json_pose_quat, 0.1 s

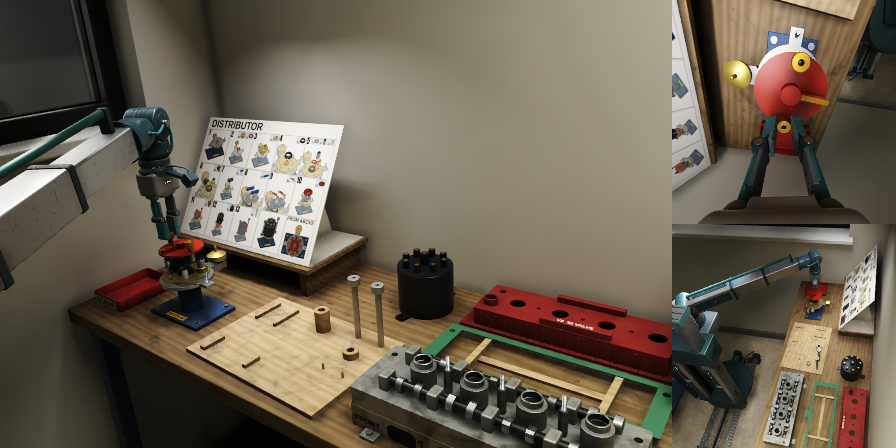R 421 -705 185, -1 0 -100, -20 98 0, 18. Base. Camera -609 -66 587, 62 -71 -34, -77 -63 -8
{"arm": {"position": [0.421, -0.705, 0.185], "rotation": [0.003, 0.099, -0.995, 0.002], "gripper": 0.018}, "base": [0.000, 0.000, 0.000]}

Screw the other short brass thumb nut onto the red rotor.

{"arm": {"position": [0.421, -0.705, 0.183], "rotation": [0.004, -0.256, -0.967, 0.001], "gripper": 0.012}}
